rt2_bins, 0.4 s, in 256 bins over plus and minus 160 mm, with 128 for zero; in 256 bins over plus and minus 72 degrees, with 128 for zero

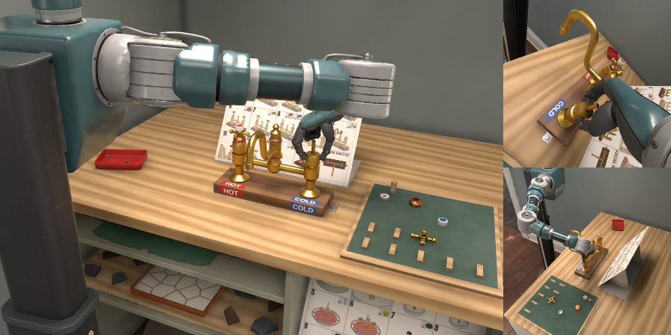R 465 -383 1003, -1 0 -100, -9 100 0, 31, tips 15 24 124, 24 69 125, 6 69 125, -9 41 57, -21 40 52. Base. Camera -636 -498 1512, 87 22 -45, 25 -97 2

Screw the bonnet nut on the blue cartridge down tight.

0 128 129 128 127 128 52 213 128 128 128 128 128 128 128 128 128 127 129 128 128 129 127 128 128 128
